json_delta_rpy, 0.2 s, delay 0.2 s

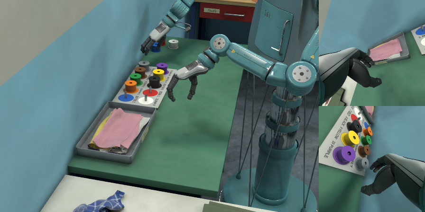R 442 -445 87, 16 -38 -91, 92 40 0, 62, tips 15 8 124, 22 85 126, 4 86 125. L 554 109 147, 13 0 -99, -99 5 -13, 50, tips 15 -15 124, 21 -79 125, 4 -79 125. Base. Camera 1188 1389 917, -34 -80 -49, -92 38 2

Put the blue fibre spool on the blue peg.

{"right": {"position": {"x": -17.3, "y": -29.6, "z": -1.6}, "rotation": {"roll": 0.0, "pitch": 0.1, "yaw": 2.9}, "grip": 0.67}}
